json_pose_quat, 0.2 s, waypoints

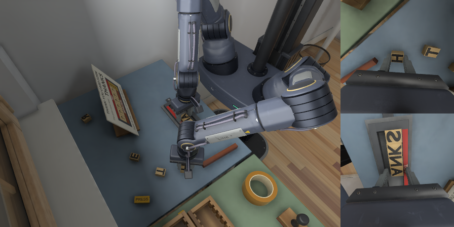R 355 -70 36, 0 1 -100, 99 -13 0, 48. L 507 94 28, 0 1 -100, 66 -75 -1, 33. Base. Camera 791 314 849, -40 -43 -81, -74 67 1
{"right": {"position": [0.355, -0.070, 0.036], "rotation": [0.002, -0.753, -0.658, -0.002], "gripper": 0.048}, "left": {"position": [0.507, 0.094, 0.028], "rotation": [0.004, -0.935, -0.355, 0.001], "gripper": 0.033}, "base": [0.000, 0.000, 0.000]}

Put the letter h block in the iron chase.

{"right": {"position": [0.356, -0.069, 0.053], "rotation": [0.002, -0.749, -0.663, -0.002]}, "left": {"rotation": [0.004, -0.935, -0.356, 0.001], "gripper": 0.000}}
